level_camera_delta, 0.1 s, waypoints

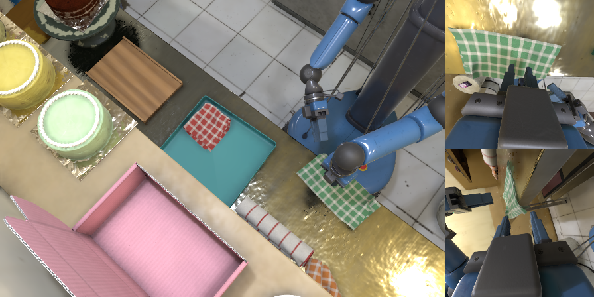R 272 1241 463, 14 31 -94, -16 94 29, 45. L 283 1183 303, 1 100 -1, -63 1 78, 23. Base. Camera 2078, -5 94 33, 100 5 0

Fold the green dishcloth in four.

R499503500498498503503 L457507519500500500500 B500500500
